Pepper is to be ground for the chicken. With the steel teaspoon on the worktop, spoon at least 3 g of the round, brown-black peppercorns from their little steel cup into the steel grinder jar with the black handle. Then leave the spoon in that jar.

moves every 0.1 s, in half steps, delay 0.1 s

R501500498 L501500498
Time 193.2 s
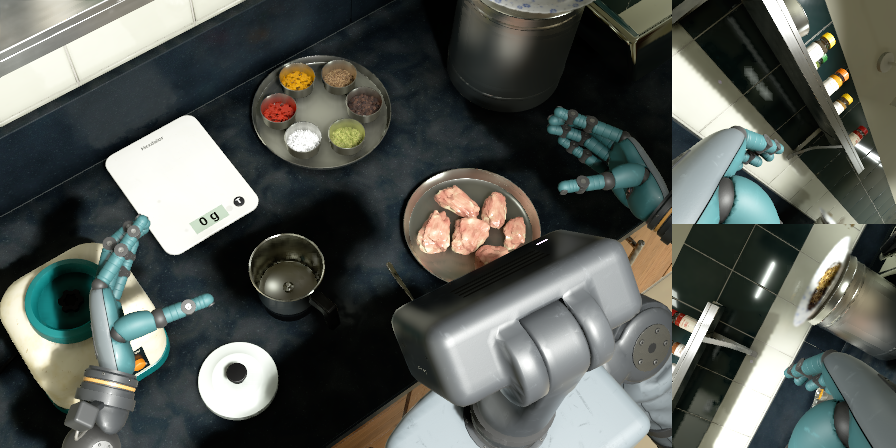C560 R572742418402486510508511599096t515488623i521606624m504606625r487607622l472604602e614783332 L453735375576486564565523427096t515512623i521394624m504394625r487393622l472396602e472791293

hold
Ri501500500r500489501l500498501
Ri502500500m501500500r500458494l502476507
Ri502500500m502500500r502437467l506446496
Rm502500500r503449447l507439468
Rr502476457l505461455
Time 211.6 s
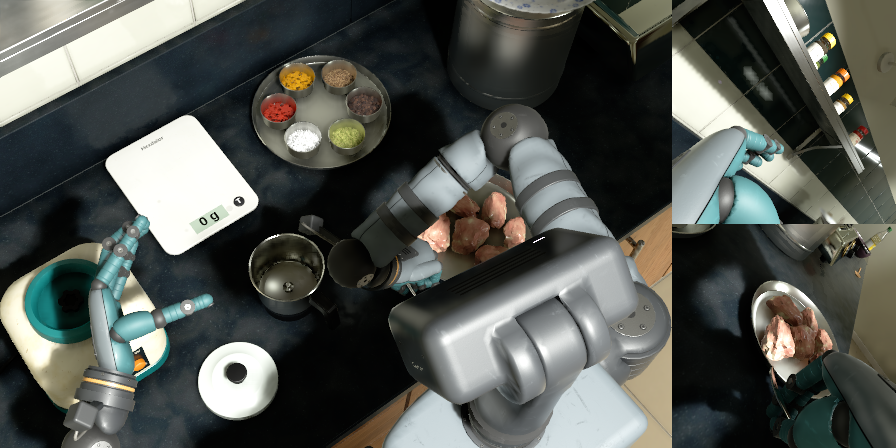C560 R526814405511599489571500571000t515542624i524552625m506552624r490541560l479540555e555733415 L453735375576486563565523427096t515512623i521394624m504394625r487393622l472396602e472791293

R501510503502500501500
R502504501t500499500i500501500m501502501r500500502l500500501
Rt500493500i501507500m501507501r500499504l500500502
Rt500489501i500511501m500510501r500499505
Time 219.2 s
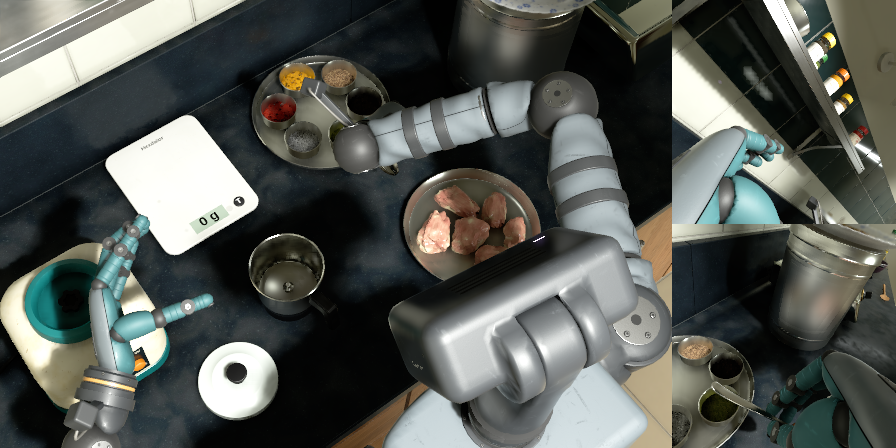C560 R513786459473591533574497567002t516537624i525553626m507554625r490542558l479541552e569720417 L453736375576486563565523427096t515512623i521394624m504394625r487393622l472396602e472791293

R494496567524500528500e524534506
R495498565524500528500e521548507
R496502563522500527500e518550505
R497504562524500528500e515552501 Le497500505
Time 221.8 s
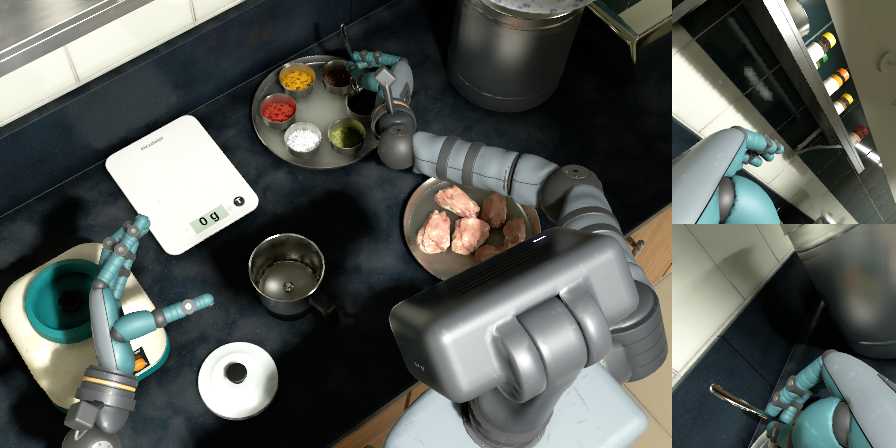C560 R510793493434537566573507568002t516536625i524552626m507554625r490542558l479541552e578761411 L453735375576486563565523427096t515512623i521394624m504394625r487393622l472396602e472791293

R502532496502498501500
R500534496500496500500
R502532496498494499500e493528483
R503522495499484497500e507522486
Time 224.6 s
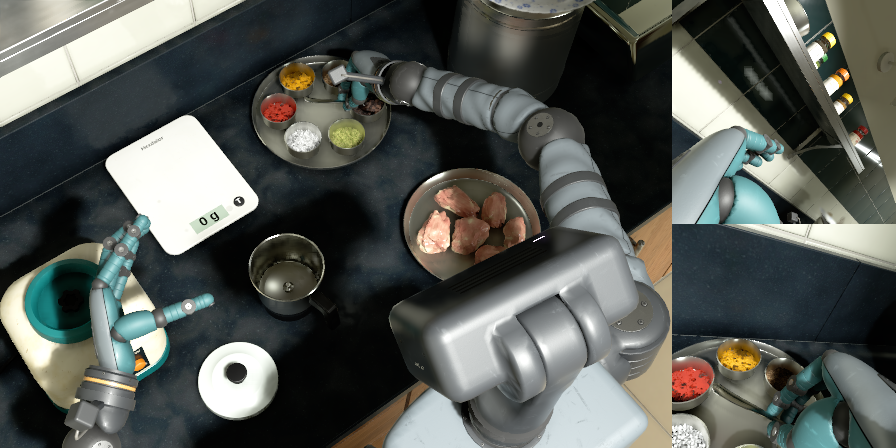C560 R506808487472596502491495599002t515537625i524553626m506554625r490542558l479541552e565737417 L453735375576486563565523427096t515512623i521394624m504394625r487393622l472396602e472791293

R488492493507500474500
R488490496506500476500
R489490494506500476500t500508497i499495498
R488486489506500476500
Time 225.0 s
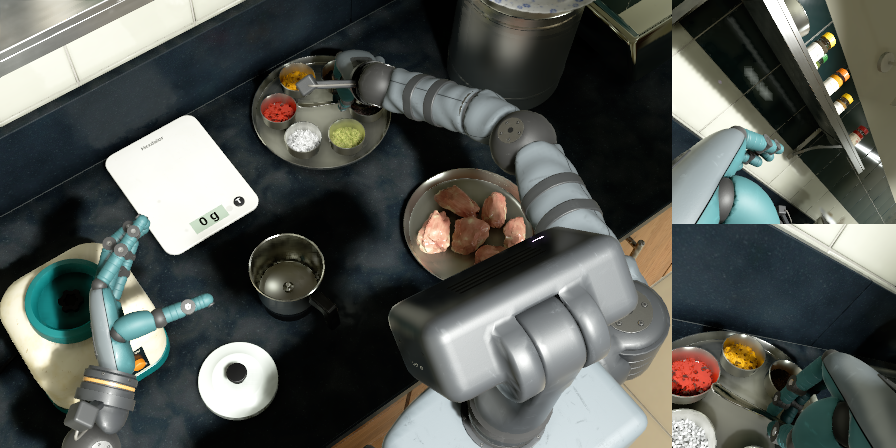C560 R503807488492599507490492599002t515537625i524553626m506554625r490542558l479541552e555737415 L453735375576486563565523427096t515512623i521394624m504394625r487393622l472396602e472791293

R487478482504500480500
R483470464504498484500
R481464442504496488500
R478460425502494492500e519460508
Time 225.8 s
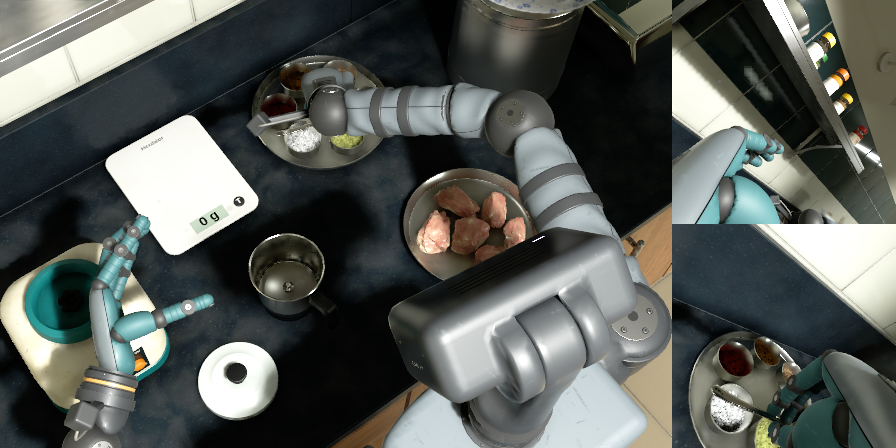C560 R494792464508599512483490598002t514537624i524552626m506555625r490542558l479541552e556722415 L453735375576486563565523427096t515512623i521394624m504394625r487393622l472396602e472791293

R468466402497492501500e487470491
R468474402498492504500e481478490
R469482400498494504500e477484488
R470490398495494504500e471490487
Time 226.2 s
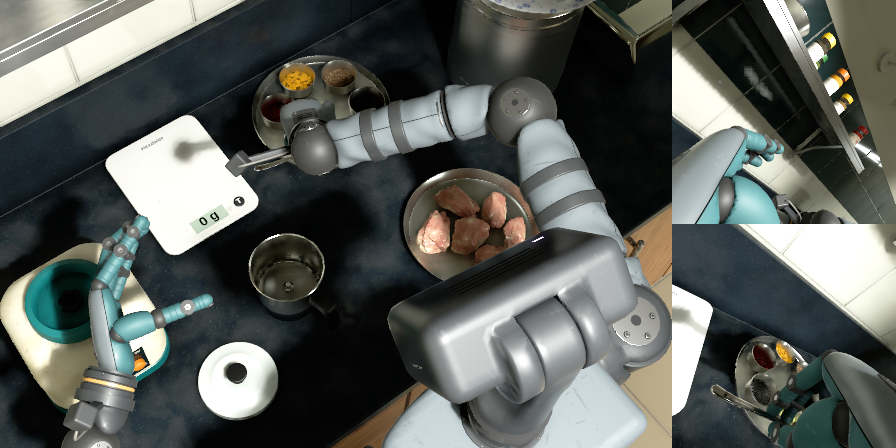C560 R487786443506599512478490597002t514537624i524552626m506555625r490542558l479541552e553716413 L453736375576486563565523427096t515512623i521394624m504394625r487393622l472396602e472791293

R469496400494492506500e469494486
R469498400496492507500t502508498e464498483
R471498401497492505500e460502481
R474496407495494509500e466500482
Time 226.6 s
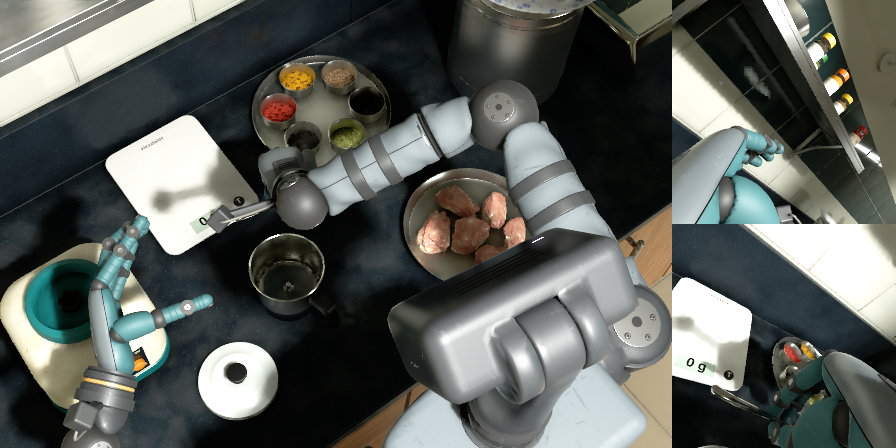C560 R479785421501599510473491596002t515537624i524552626m506555625r490542558l479541552e545715409 L453735375576486563565523427096t515512623i521394624m504394625r487393622l472396602e472791293

R479496416493494514500e479502489
R485494433490494519500e493502496
R493494449491496522500
R497494467492498519500
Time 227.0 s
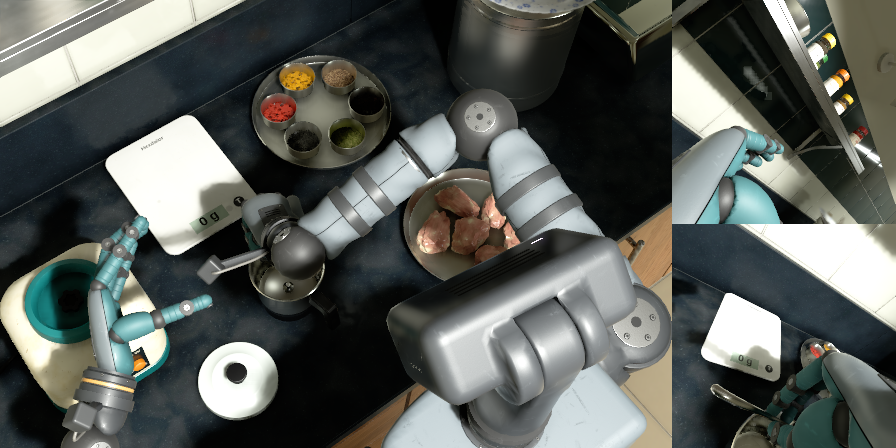C560 R474784404489599505470492595002t515537624i524552626m506555625r490542558l479541552e543715408 L453736375576486563565523427096t515512623i521394624m504394625r487393622l472396602e472791293

R500496479493498512500
R501498489494498506500
hold
hold
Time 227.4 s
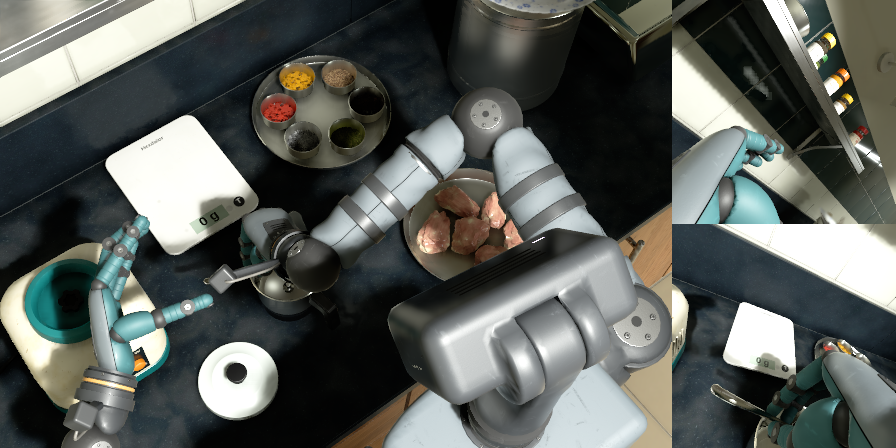C560 R473783399481598500469494595002t515537624i524552626m506555625r490542558l479541552e544715409 L453735375576486563565523427096t515512623i521394624m504394625r487393622l472396602e472791293

hold
hold
R504498502
R505500503
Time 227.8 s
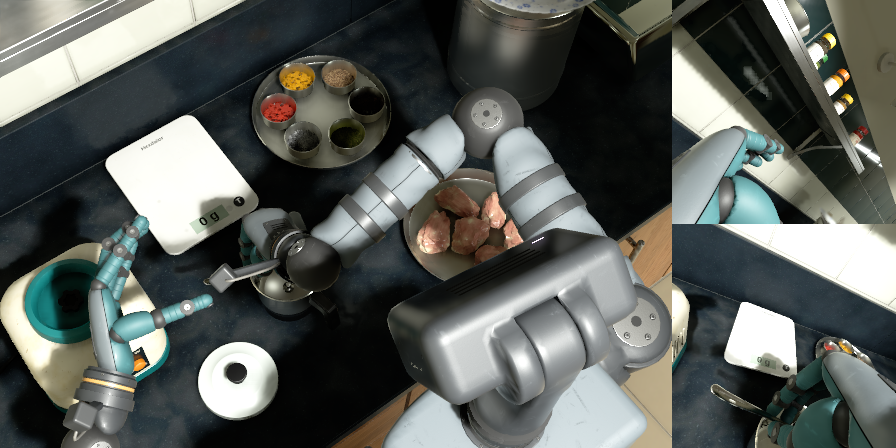C560 R473783399482598500469494595002t515537624i524552626m506555625r490542558l479541552e544715409 L453735375576486563565523427096t515512623i521394624m504394625r487393622l472396602e472791293

hold
hold
hold
R503498499500500504500
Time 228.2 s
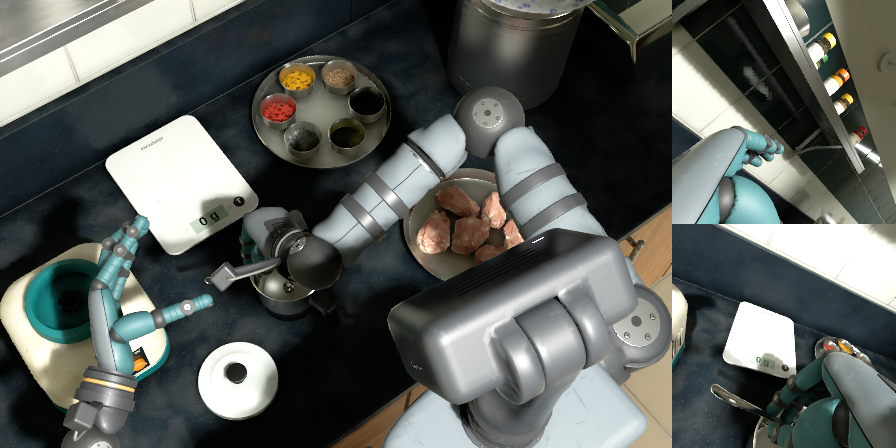C560 R473783400482598500469494595002t515537624i524552626m506555625r490542558l479541552e544715409 L453735375576486563565523427096t515512623i521394624m504394625r487393622l472396602e472791293

R501498498497500510500
R502496496492500516500
R502496496488500523500
R502496496487498529500
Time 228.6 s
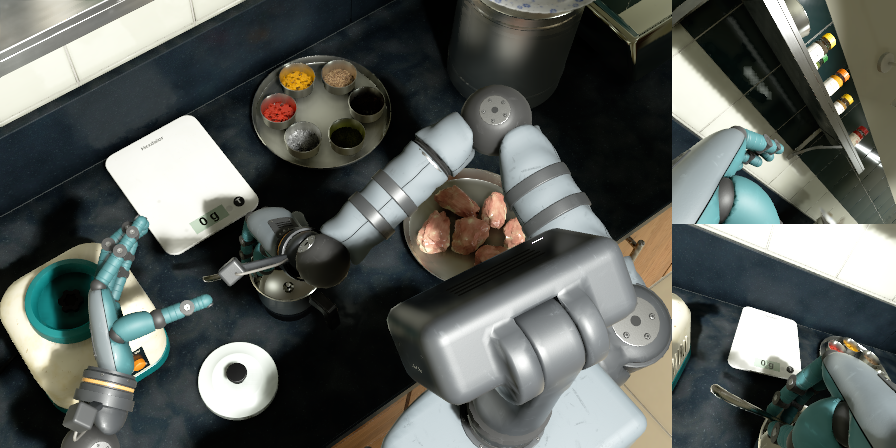C560 R472783399470595495470496595002t515537624i524552626m506555625r490542558l479541552e549718412 L453736375576486563565523427096t515512623i521394624m504394625r487393622l472396602e472791293

R502496496485498533500
R504496497485500533500e543524518
R505498498485500533500
R509498500484500535500
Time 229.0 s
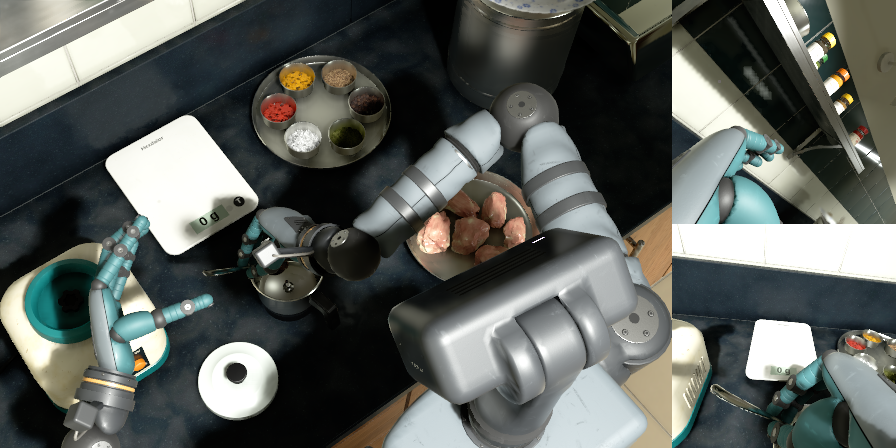C560 R472782398445582483470499595002t515537624i524552626m506555625r490542558l479541552e559723416 L453736375576486563565523427096t515512623i521394624m504394625r487393622l472396602e472791293

R512498502484500535500
R516500504484500535500
R518500505484500535500
R520500506485500533500e572572497
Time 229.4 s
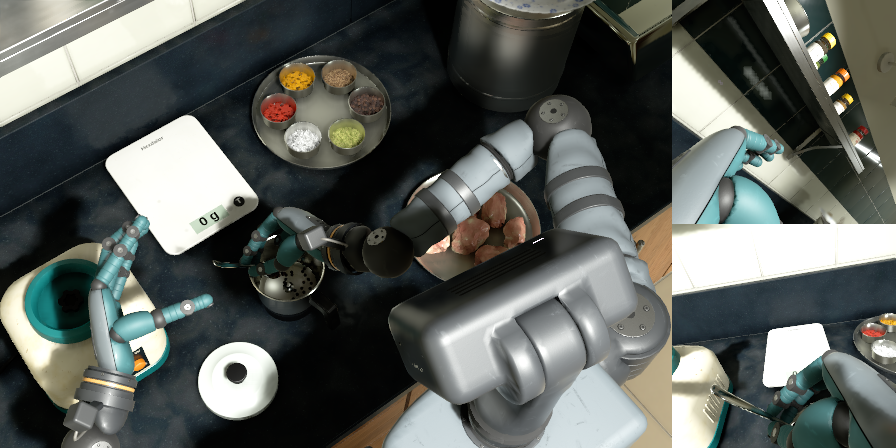C560 R474781399428565475469503595002t515537624i524552626m506555625r490542558l479541552e572734418 L453735375576486563565523427096t515512623i521394624m504394625r487393622l472396602e472791293

R520502506485498533500e573584486
R520506506486500535500e568582477
R519506508486500535500e563578470
R517506507486500531500e554568467
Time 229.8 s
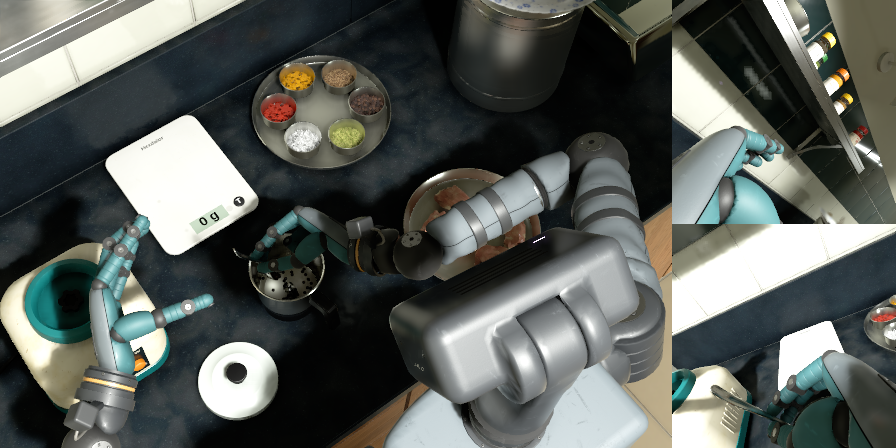C560 R477781400415542469468505595002t515537624i524552626m506555625r490542558l479541552e587752414 L453736375576486563565523427096t515512623i521394624m504394625r487393622l472396602e472791293

R516506504489500526500e542554468
R512504502492500519500e527538474
R510500503494500511500e518524483
R510488507e515510490
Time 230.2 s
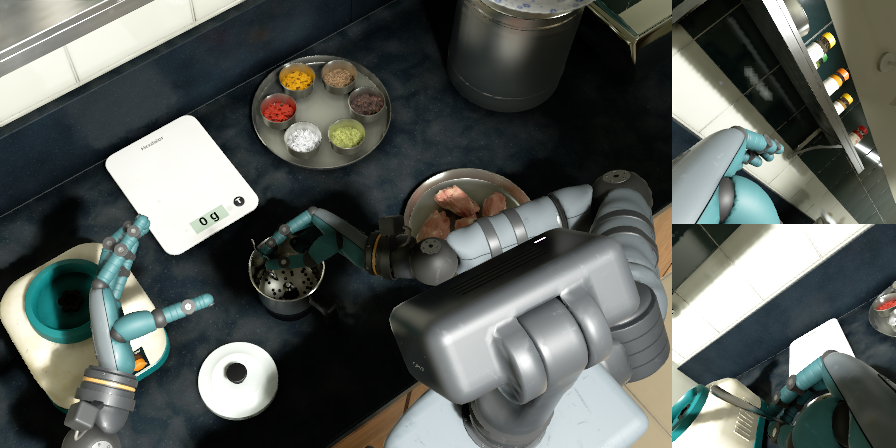C560 R479781402410527466467507594002t515537624i524552626m506555625r490542558l479541552e595760408 L453736375576486563565523427096t515512623i521394624m504394625r487393622l472396602e472791293

R513478514500500500500e515494497
R521470529502500496500e521480502
R525466547503500495500e528472503
R528472567e529464504
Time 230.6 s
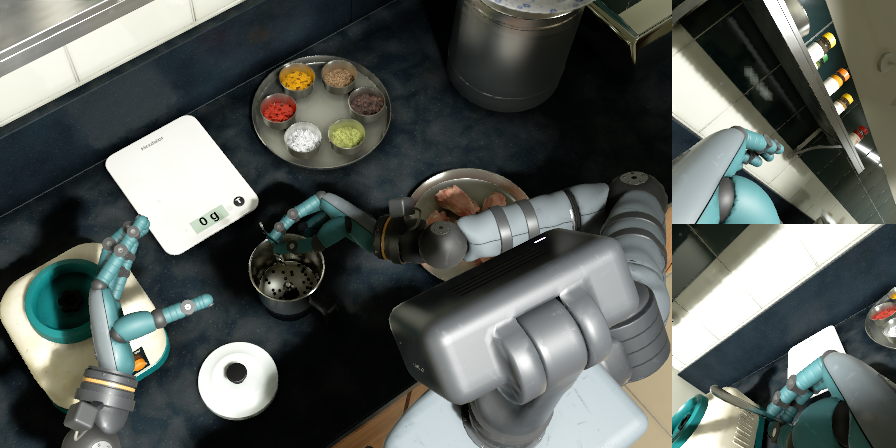C560 R483776408411529466467507594002t515537624i524552626m506555625r490542558l479541552e600757408 L453736375576486563565523427096t515512623i521394624m504394625r487393622l472396602e472791293

R531480582504500497500e528456506
R533492592504502497500
R533502596504506497500
R532512598504510497500
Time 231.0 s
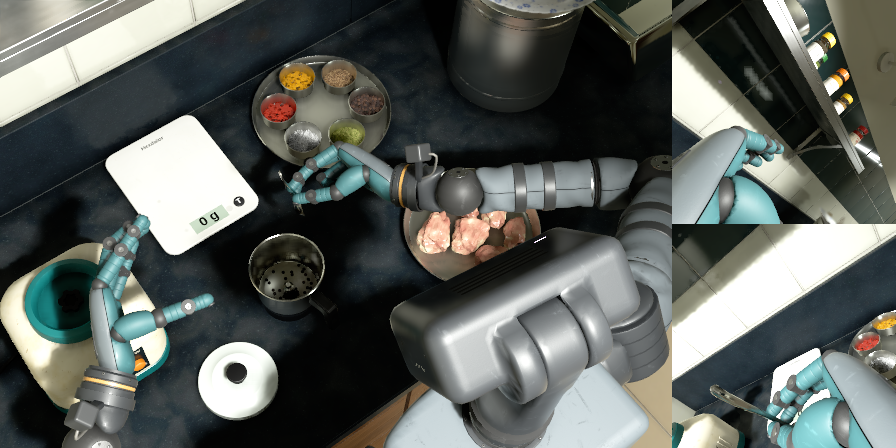C560 R490774431410532470470505595002t515537624i524552626m506555625r490542558l479541552e605749409 L453735375576486564565523427096t515512623i521394624m504394625r487393622l472396602e472791293

R533516596505514498500
R534520595505516498500
R534522595505516498500
R531522596505516498500
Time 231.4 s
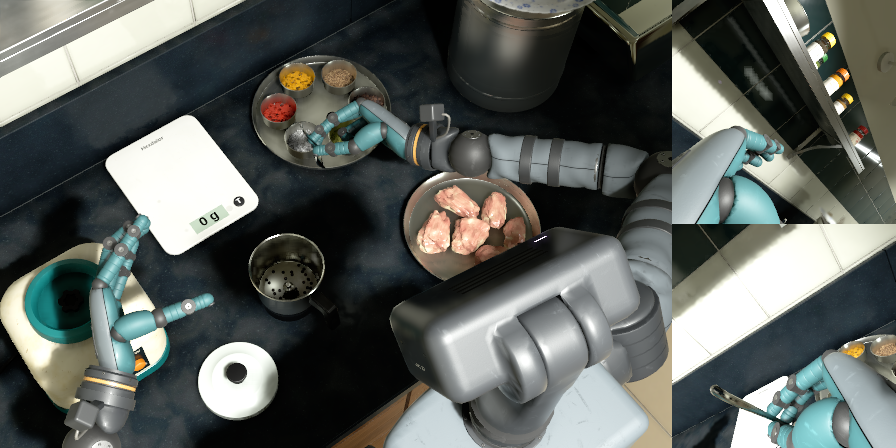C560 R497778450408534479479502598002t515537624i524552626m506555625r490542558l479541552e605748409 L453735375576486564565523427096t515512623i521394624m504394625r487393622l472396602e472791293

R531522596505514498500
R530522593505514498500
R529522590505514498500
R527528582504514497500
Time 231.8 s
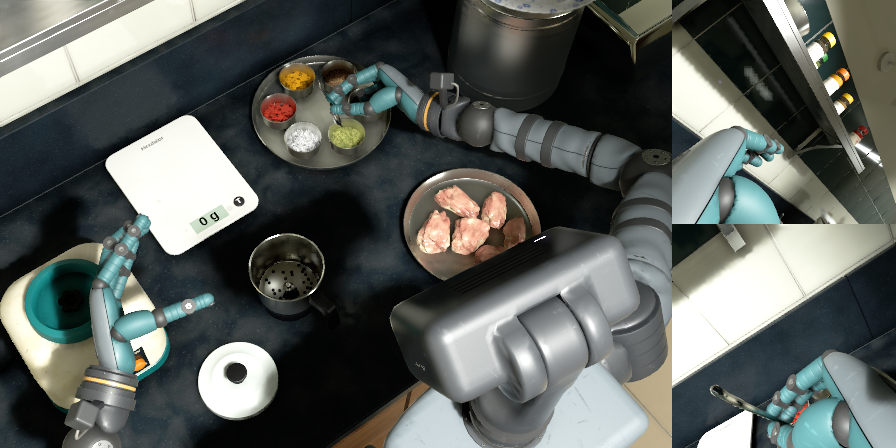C560 R503784472407535490489499599002t515537624i524552626m506555625r490542558l479541552e600750411 L453735375576486564565523427096t515512623i521394624m504394625r487393622l472396602e472791293

R526530575504512497500
R522530561503508499500
R518528548503506499500
R513520532503506499500
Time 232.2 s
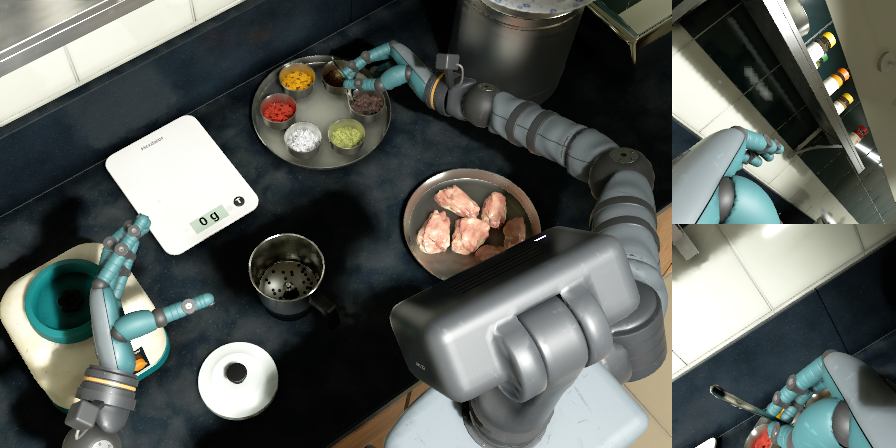C560 R508791487407537497495497600002t515537624i524552626m506555625r490542558l479541552e590753413 L453735375576486564565523427096t515512623i521394624m504394625r487393622l472396602e472791293

R509512518
R503504506
hold
hold
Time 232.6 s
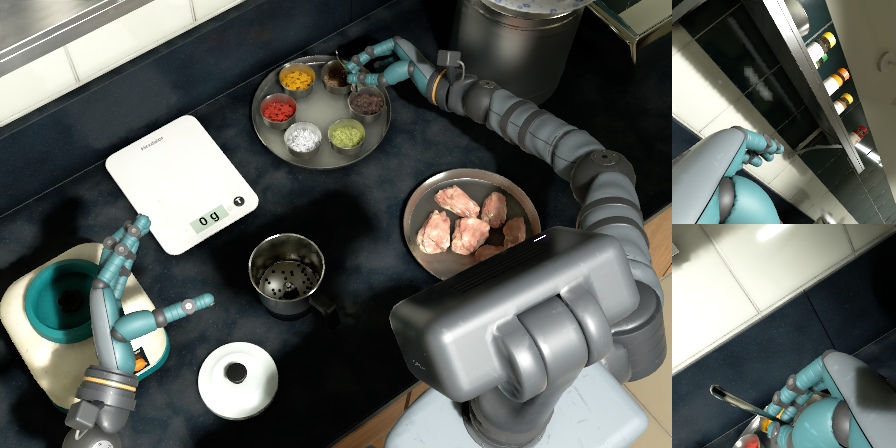C560 R508792489407537498496496600002t515537624i524552626m506555625r490542558l479541552e587754413 L453735375576486563565523427096t515512623i521394624m504394625r487393622l472396602e472791293

hold
Rt503509497m500496498
hold
R500498496
R498498495
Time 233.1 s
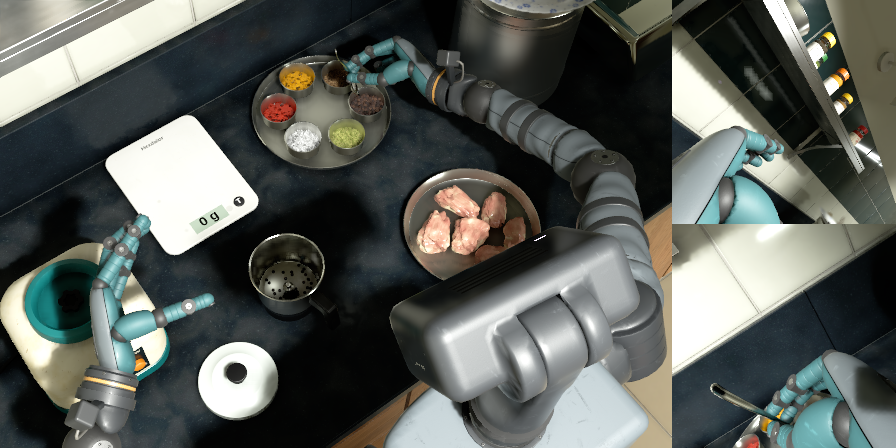C560 R508792489407537498497496600002t516537624i524553626m506554625r490542558l479541552e587754413 L453735375576486563565523427096t515512623i521394624m504394625r487393622l472396602e472791293

hold
hold
hold
R502502496498506499500
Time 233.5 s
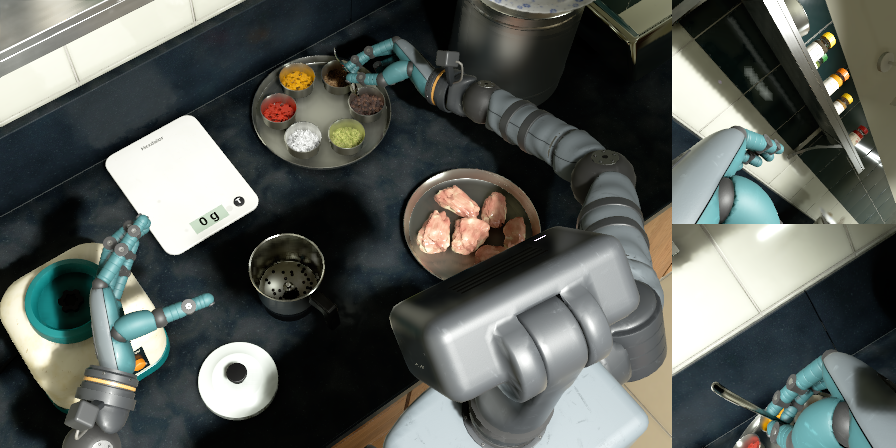C560 R508792489407537499497497600002t516537624i524553626m506554625r490542558l479541552e587754413 L453735375576486563565523427096t515512623i521394624m504394625r487393622l472396602e472791293

R501508498498512499500
R502518501496522500500t501508498
R502526501494530499500
R504528502492534498500
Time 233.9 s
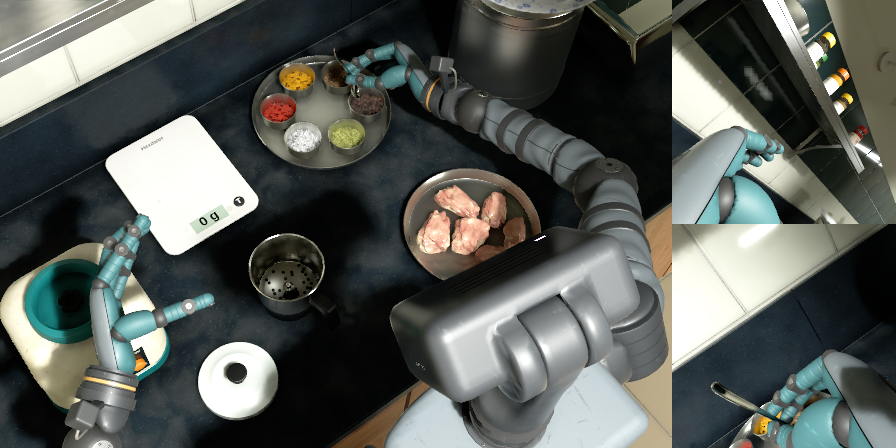C560 R509797491409538514515500599002t515537624i524553626m506554625r490542558l479541552e589759410 L453735375576486563565523427096t515512623i521394624m504394625r487393622l472396602e472791293

R505528503491534500500e484550475
R505526503493528496500e480534483
R503520504493520492500e480512496
R496512503493504483500e483480516
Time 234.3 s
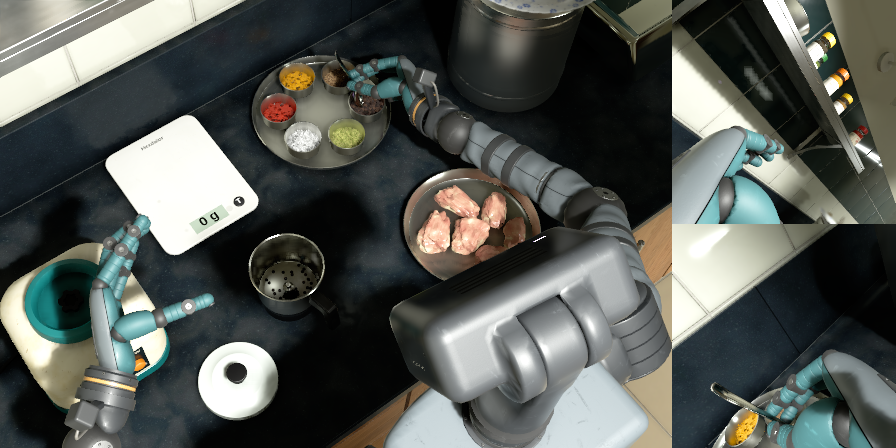C560 R510802492413542527532505594002t515537625i524553626m506554625r490542558l479541552e586767407 L453735375576486563565523427096t515512623i521394624m504394625r487393622l472396602e472791293

R494504503494490477500e486450531
R495500504495484470500
R496500503494482468500
R496502500496482469500
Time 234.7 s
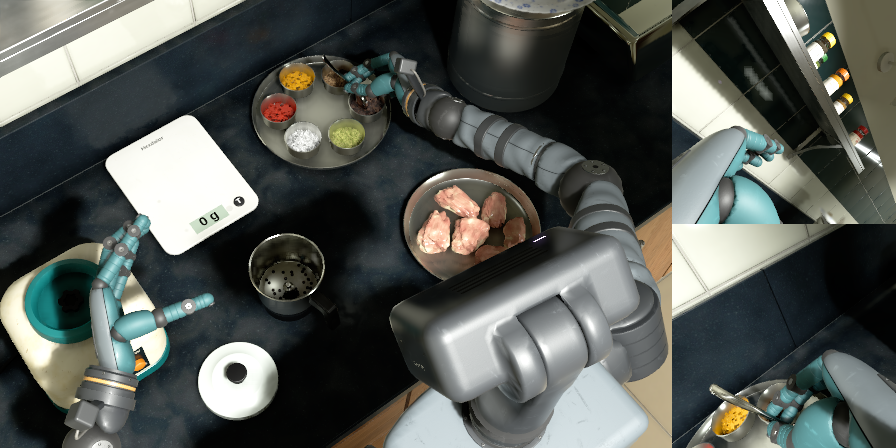C560 R508804493422560517523503597002t515537625i524553626m506554625r490542558l479541552e583754414 L453735375576486564565523427096t515512623i521394624m504394625r487393622l472396602e472791293

R496502498497482467500m500498499
R496504495497482467500
R496504495499484468500
R496506491501486469500
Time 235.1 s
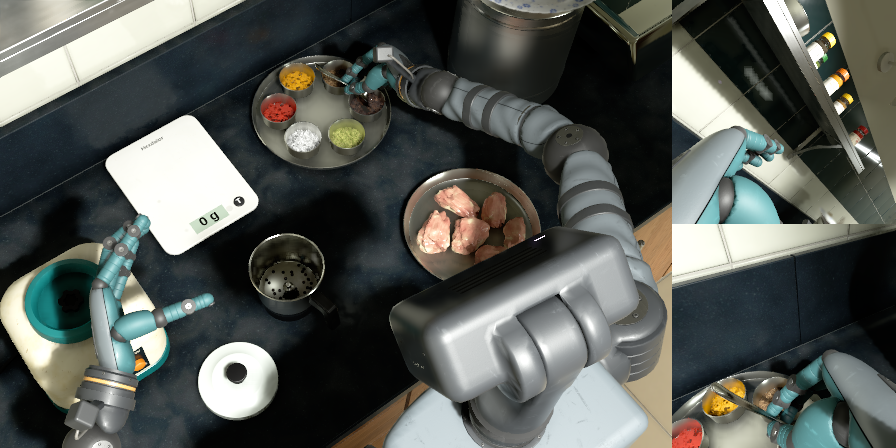C560 R508805494437577507511500599002t515537625i524553626m506554625r490542558l479541552e575744417 L453735375576486564565523427096t515512623i521394624m504394625r487393622l472396602e472791293

R497506489501490473500
R503504490500494479500
R505502491500496487500
R502502492501498489500
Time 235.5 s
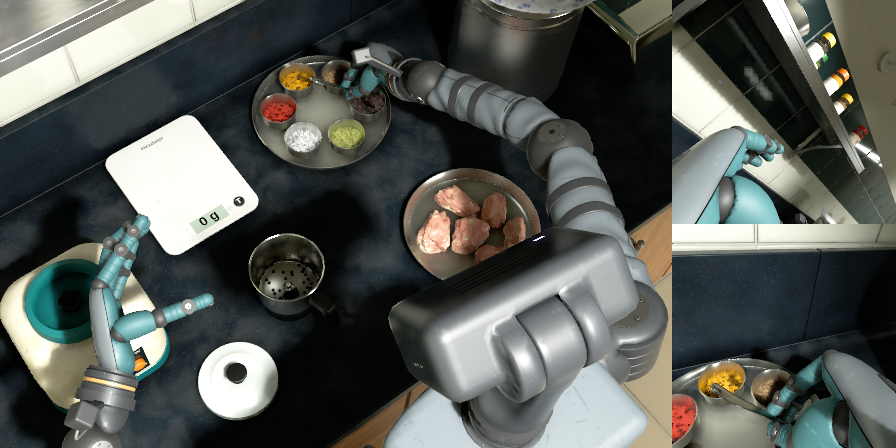C560 R508807493450587504506499600002t515537625i524553626m506554625r490542558l479541552e571742417 L453735375576486563565523427096t515512623i521394624m504394625r487393622l472396602e472791293

R497500492500500487500
R492498494500500478500
R488498493502500470500
R484496492504498466500
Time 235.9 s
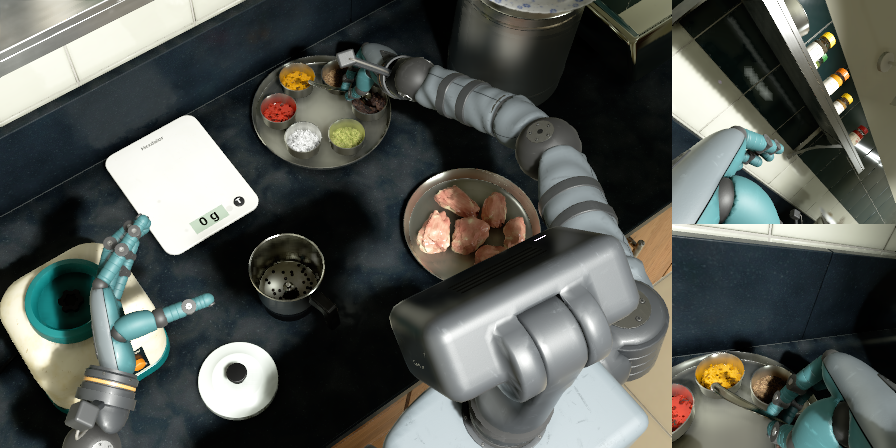C560 R506808492468595505505497600002t515537624i524553626m506554625r490542558l479541552e564741417 L453735375576486564565523427096t515512623i521394624m504394625r487393622l472396602e472791293

R485494490506494467500
R487494486507490470500
R490492481507486470500
R490486477505484473500
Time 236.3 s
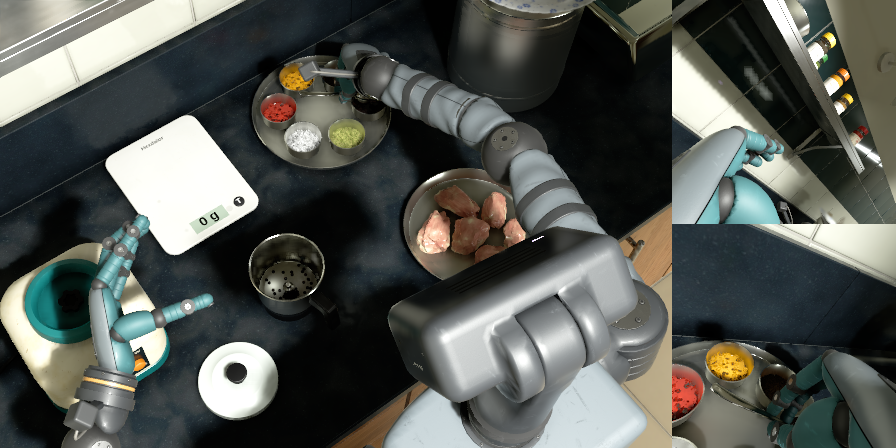C560 R504807490490599508495492600002t515537624i524553626m506554625r490542558l479541552e555740414 L453735375576486563565523427096t515512623i521394624m504394625r487393622l472396602e472791293

R488480471501482476500
R487474457501484480500e500464504
R480466440500488487500e512450507
R477460424500492491500e514448507
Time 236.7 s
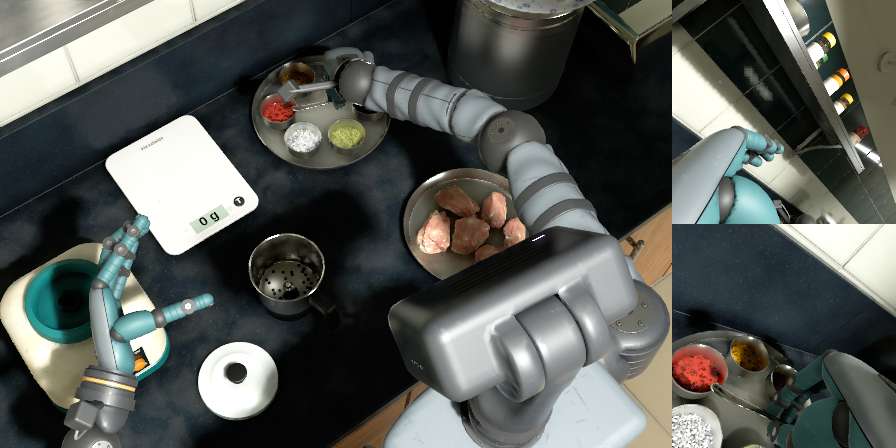C560 R501802482502600508484492598002t515537624i524553626m506554625r490542558l479541552e556732416 L453735375576486563565523427096t515512623i521394624m504394625r487393622l472396602e472791293

R472456413500494496500e510450503
R470456407499494497500e505452498
R467458404498494499500t500509497
R466458401500494500500
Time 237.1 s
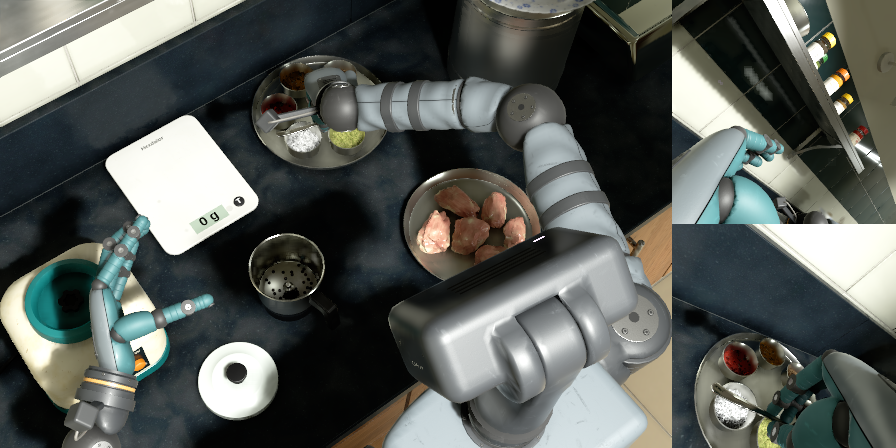C560 R493791460504600509478492597002t515537624i524553626m506555625r490542558l479541552e559721416 L453735375576486563565523427096t515512623i521394624m504394625r487393622l472396602e472791293

R465462400499494502500
R465470400496494503500e479474489
R465480400496494503500e471480487
R466490398497494505500e467484485
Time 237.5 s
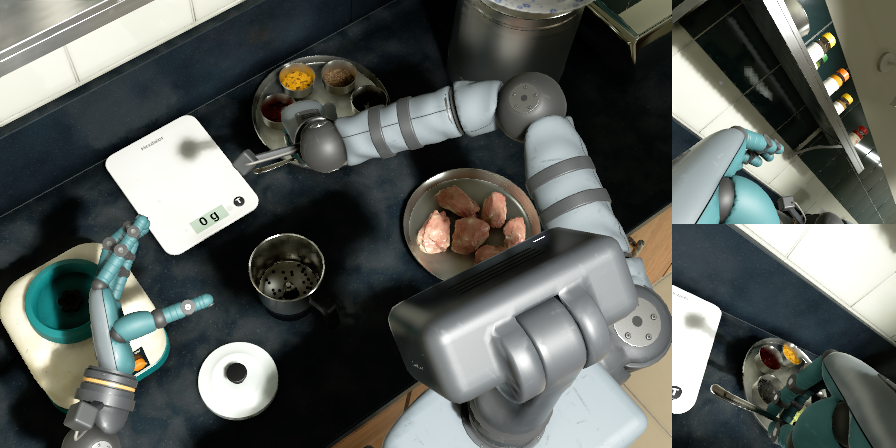C560 R485785438501600509474492596002t514537624i524553626m506555625r490542558l479541552e555715414 L453735375576486563565523427096t515512623i521394624m504394625r487393622l472396602e472791293

R465496395496494507500
R465496395495494504500
R467498399495494504500
R471498405494494511500
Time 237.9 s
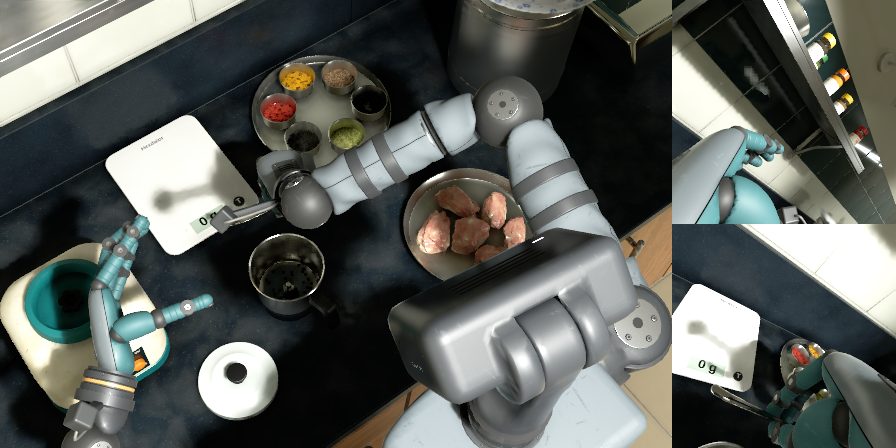C560 R477785416496600506470493595002t514537624i524553626m506555625r490542558l479541552e547713410 L453735375576486563565523427096t515512623i521394624m504394625r487393622l472396602e472791293

R475496414494496515500e473500486
R483494430492496520500e488498493
R490492447489496521500t502508498
R497494467491498518500
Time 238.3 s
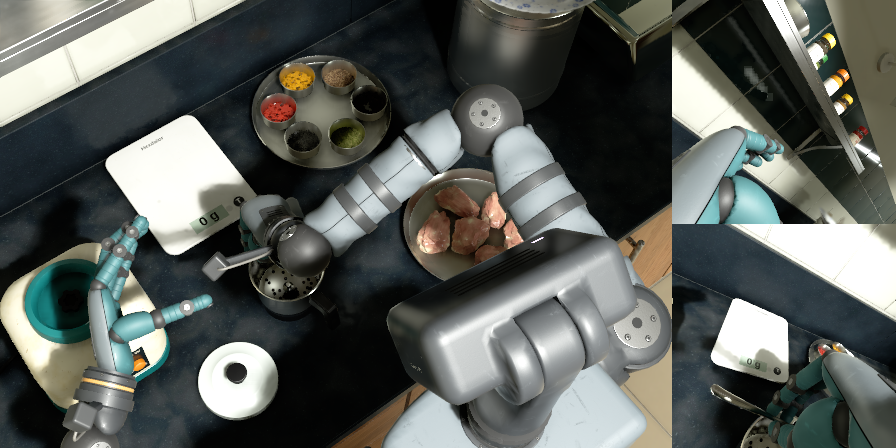C560 R472784402482598499468495595002t515537624i524553626m506555625r490542558l479541552e544713408 L453735375576486563565523427096t515512623i521394624m504394625r487393622l472396602e472790293

R500496479493498512500
R501498489496498507500
R502498496498500504500
hold
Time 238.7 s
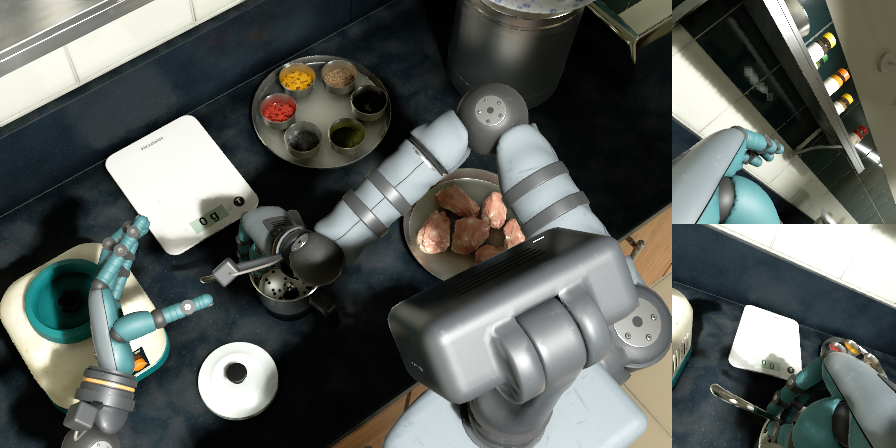C560 R472783400477597497468495595002t515537625i524553626m506555625r490542558l479541552e545714409 L453736375576486563565523427096t515512623i521394624m504394625r487393622l472396602e472791293

R503500499
hold
hold
R504500500
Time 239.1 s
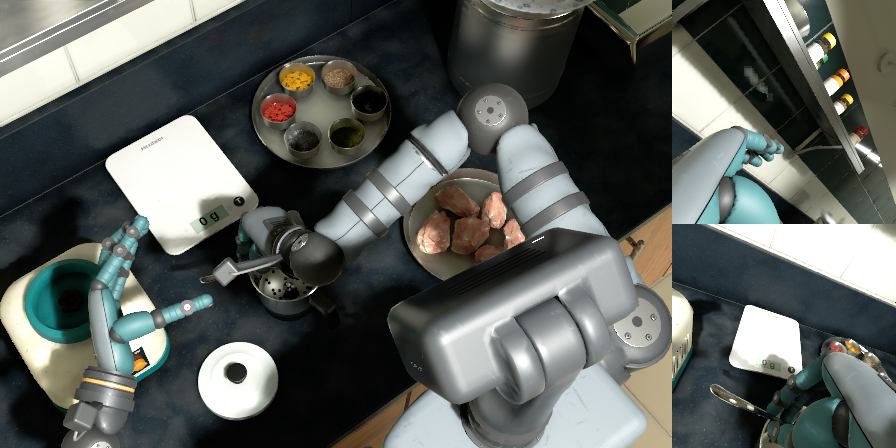C560 R472784400477597497468495595002t515537625i524553626m506555625r490542558l479541552e545714409 L453736375576486563565523427096t515512623i521394624m504394625r487393622l472396602e472791293

R505500503
hold
R504500500
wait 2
R505498498498500504500
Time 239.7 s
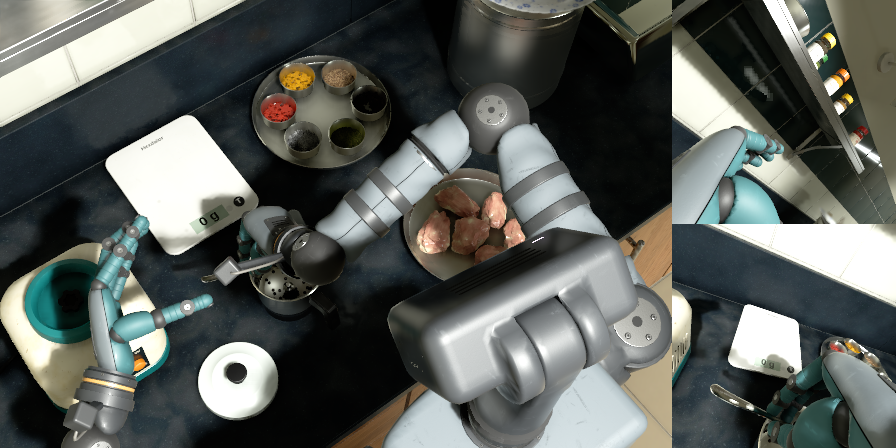C560 R472784400477597497468496595002t515537625i524553626m506555625r490542558l479541552e546714409 L453735375576486563565523427096t515512623i521394624m504394625r487393622l472396602e472791293

R505498498495500509500
R509496496494500515500
R514496496491500522500
R518496496488498527500
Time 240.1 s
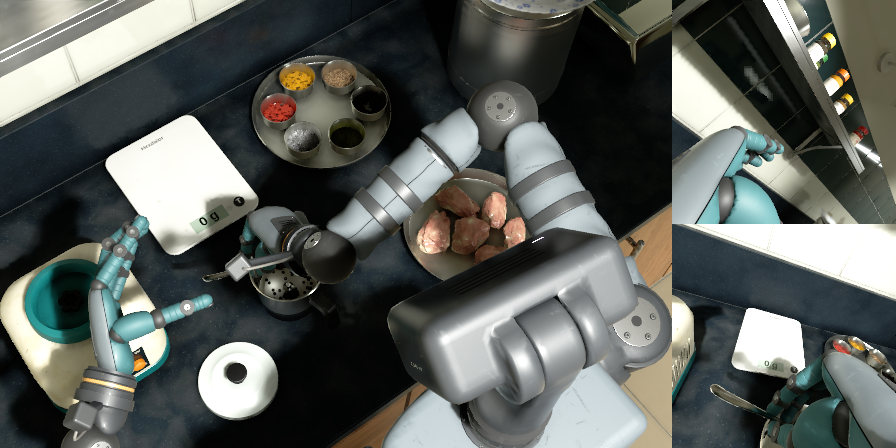C560 R473783399467594492469497595002t515537625i524553626m506555625r490542558l479541552e551716412 L453736375576486563565523427096t515512623i521394624m504394625r487393622l472396602e472791293

R520496497486498531500
R520496497485500533500e557528521
R519496499484500535500e560532518
R519498499484500535500e562542515
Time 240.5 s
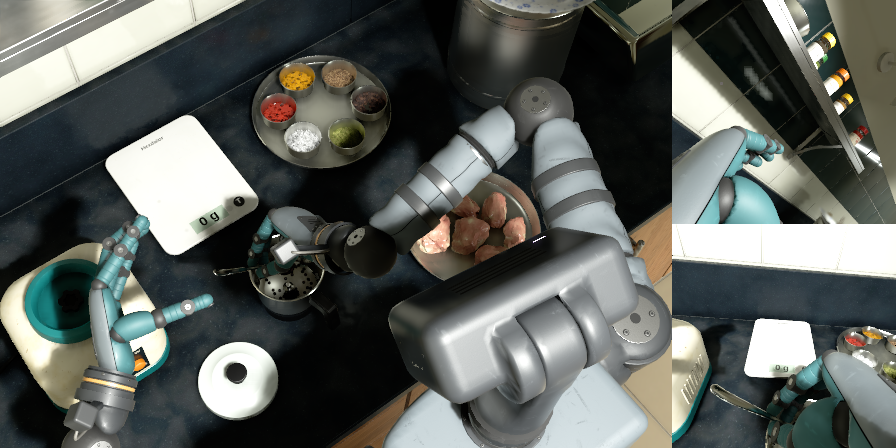C560 R476782399445582482468499595002t515537625i524553626m506555625r490542558l479541552e564722417 L453735375576486563565523427096t515512623i521394624m504394625r487393622l472396602e472790293

R520500501485500533500
R519500503485500533500
R518498505485500533500e572568500
R518502505485500533500e570574492
